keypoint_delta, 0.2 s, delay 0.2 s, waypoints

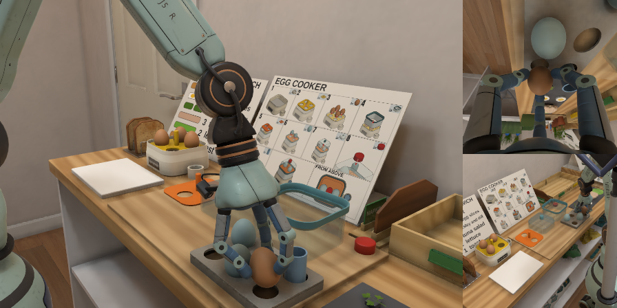R 47 323 514, 24 95 -22, 94 -16 32, 39, tips 0 -27 146, 25 15 147, -23 13 146. Base. Camera 395, 0 30 96, 100 0 0

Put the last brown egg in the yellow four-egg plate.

R495463514513498502486503494t500508497i490493496m509495496 B499500500
